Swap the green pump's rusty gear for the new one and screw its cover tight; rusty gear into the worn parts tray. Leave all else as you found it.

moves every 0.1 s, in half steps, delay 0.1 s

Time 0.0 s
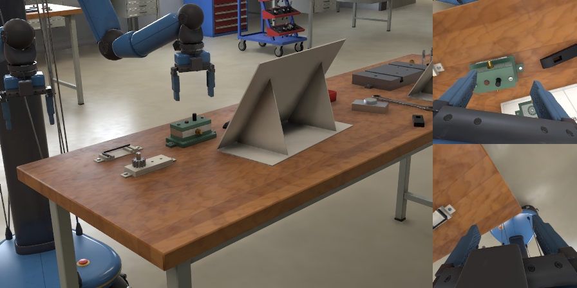C520 R384617608500600500406500465094e326578660 L486617668500600500594500534094e423584710

hold
R500494500 L500494500
R500480500e500482500 L500480500e500482500
R500464500e500464500 L500462500e500464500
R498452500e500456500 L500452500e500456500
R499450502e500458500 L498450500e502458500
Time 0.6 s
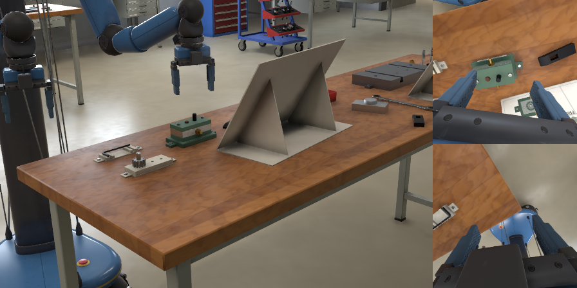C520 R384610608500600500406500465094e326572660 L486610667500600500594500534094e423578709

R500454500e500460500 L498454500e500460500
R500464500e500460500 L500464500e498462500
R500480500e499466502 L500480500e497466503
R500494500
hold
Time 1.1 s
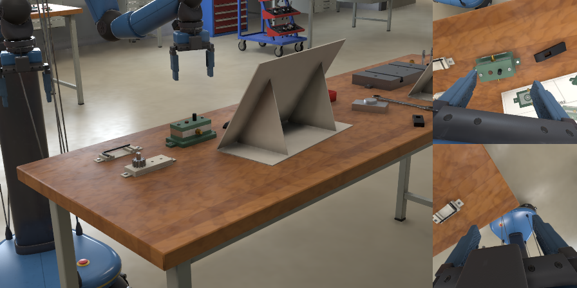C520 R384602608500600500406500465094e326563660 L486603668500600500594500534094e423569710

hold
hold
hold
B501502502
B502510508
B505521516
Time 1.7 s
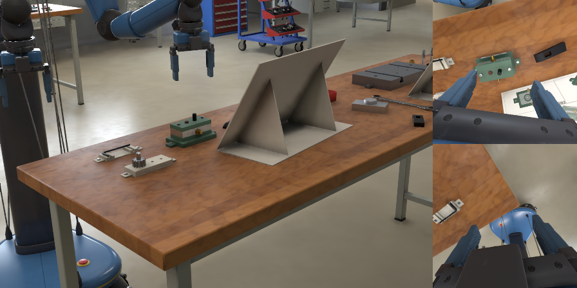C520 R384602608500600500406500465094e327563660 L486602668500600500594500534094e423569710

B507531524
B509540532
B511548538
B512554543
B512558546
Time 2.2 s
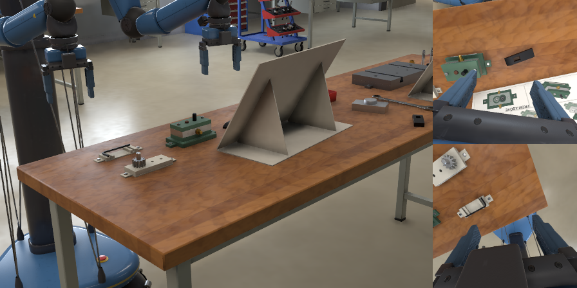C520 R420603618500600500411500454094e361563664 L514603690501600500589499545094e450569726

B513561548
B513561549
B512559548
B511556545
B511551540
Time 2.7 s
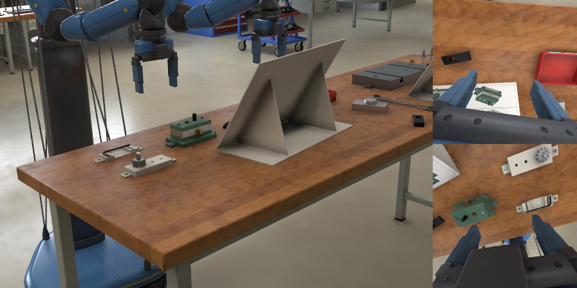C520 R473603643500600500421500439094e406563677 L552603730500600500580500561094e482569754

B510543535
B508534528
B506524520
B504514511
hold
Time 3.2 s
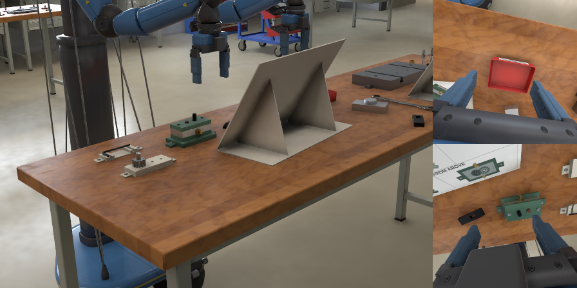C520 R501603662499600500428499431094e428563686 L571603757500600500573500569094e496569770

hold
hold
hold
hold
hold
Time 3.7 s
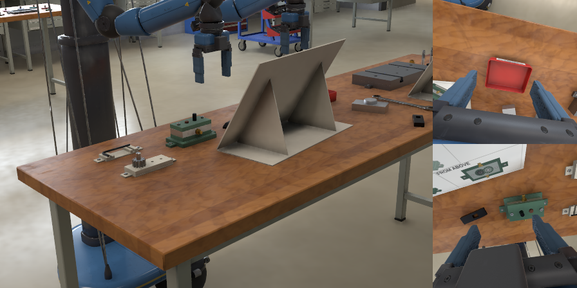C520 R501602662500600500428500431094e427563686 L570602757501600500572499569094e496569770

R473504490 L482506477499526494460
R438510473 L457508448500554490460
R413514463 L437508431500572492460
R404512459500500498500 L429508422501580496500
R404514459497500497500 L428512420502584500460
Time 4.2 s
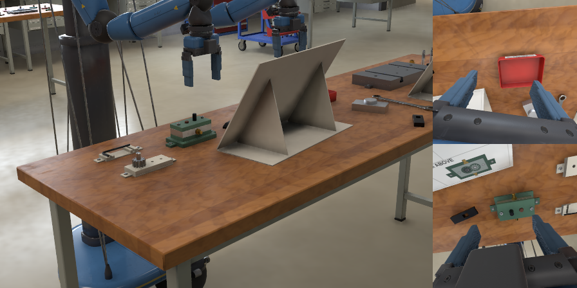C520 R488605656500600500428500431094e415569686 L561604746506600499594495533079e485573768

R407516460 L432514421502584501460
R409516462 L435516423502584501460
R408516460498500500500 L433516423502584501462
R406516458 L431514424503584503500
R404516459 L430512422505584505500
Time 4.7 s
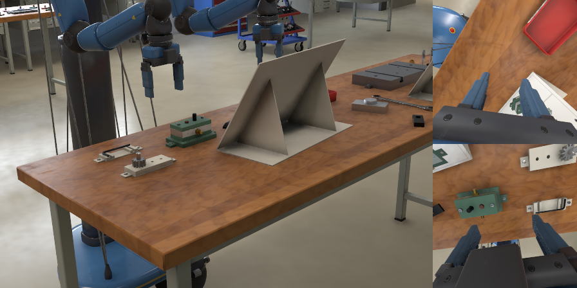C520 R464608646502600499428501431094e400575689 L545608726504600498592496462054e477575766

R402514459501500504500 L429512422505584505500
R405514461 L430512422503584503500
R407516460501500504500 L432514421501584504500
R407516460 L433512423499584502500
R407514460500500502500 L433512423498584500500
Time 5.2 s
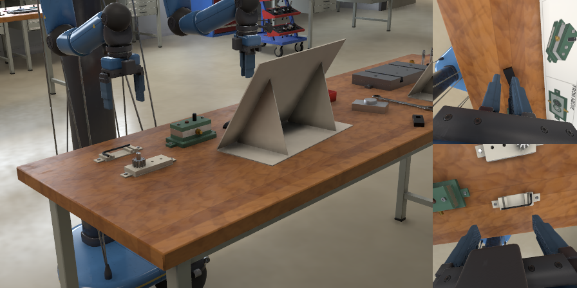C520 R436613633501600500428500430094e387577693 L523612702500600501528501404016e473575759

R407514460 L432512421498582500500
R418514464 L432514421499582502500
R436510472 L432514421500584502500
R463506484 L432512421498584500500
L435512423498582500500
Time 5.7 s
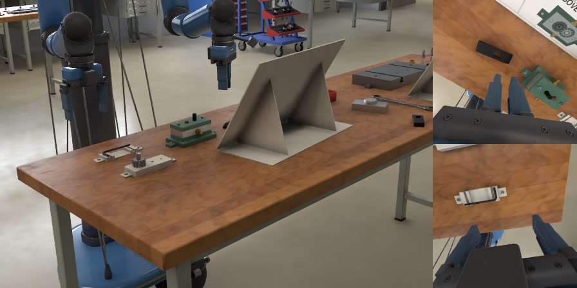C520 R415616624501600500428501430094e383577695 L507616682500600501457501410016e471573751

L443510433498572500500
R502498500 L455508447499558502500
L475504471499532502500
L492500492498510500500
hold
